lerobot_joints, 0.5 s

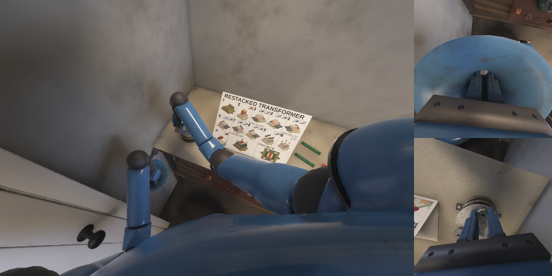R joints -17 34 73 0 -107 30, 603 -54 102, 0 0 -100, 22 97 0, 22. L joints -12 -3 116 0 -113 151, 400 146 53, 0 0 -100, -65 -76 0, 13. Torso joints 706. Base. Head -17 57. Camera 97 -21 798, 52 -16 -84, -30 -96 0
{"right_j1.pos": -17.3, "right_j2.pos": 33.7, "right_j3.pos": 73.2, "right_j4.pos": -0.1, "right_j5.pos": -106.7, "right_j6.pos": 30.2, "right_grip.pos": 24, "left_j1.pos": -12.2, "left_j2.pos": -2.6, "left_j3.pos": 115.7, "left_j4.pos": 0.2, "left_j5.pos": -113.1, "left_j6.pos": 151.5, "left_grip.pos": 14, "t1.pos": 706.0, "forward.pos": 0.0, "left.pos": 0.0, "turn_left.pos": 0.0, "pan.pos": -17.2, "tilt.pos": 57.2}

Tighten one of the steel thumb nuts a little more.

{"right_j1.pos": -17.4, "right_j2.pos": 33.8, "right_j3.pos": 72.9, "right_j4.pos": -0.2, "right_j5.pos": -106.8, "right_j6.pos": 92.1, "right_grip.pos": 0, "left_j1.pos": -12.2, "left_j2.pos": -2.5, "left_j3.pos": 115.7, "left_j4.pos": 0.2, "left_j5.pos": -113.2, "left_j6.pos": 151.5, "left_grip.pos": 19, "t1.pos": 706.0, "forward.pos": 0.0, "left.pos": 0.0, "turn_left.pos": 0.0, "pan.pos": -17.2, "tilt.pos": 57.2}
